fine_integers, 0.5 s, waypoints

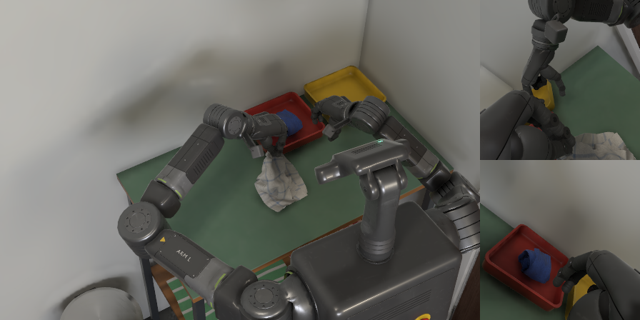R 545 -226 122, 21 2 -98, 97 7 21, 46, tips 15 16 124, 24 77 125, 6 78 125, -10 41 66, -21 39 60. L 489 -48 180, 3 -18 -98, -11 98 -18, 0, tips 16 -42 126, 24 -47 124, 8 -50 127, -10 -43 56, -22 -42 51. Base. Camera -581 574 1588, 58 -29 -76, -45 -89 -1
54483,-22606,12187,20299,21916,2356,4628,1506,1628,12448,2368,7739,12520,649,7774,12519,-971,4060,6565,-2115,3894,5965,48942,-4774,18045,-1759,31064,-2784,0,1567,-4221,12556,2445,-4676,12446,779,-5044,12710,-973,-4268,5572,-2204,-4186,5083,0,0,0

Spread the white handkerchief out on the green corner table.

53340,-21167,12197,17364,24253,3500,4645,1515,1594,12478,2365,7753,12521,645,7772,12523,-975,4068,6527,-2091,3886,5969,49732,-2508,23804,-3369,30543,-4195,0,1742,-6900,11443,2025,-3704,11994,428,-3530,11853,-983,-4269,5567,-2167,-4176,5103,-5,17,-2
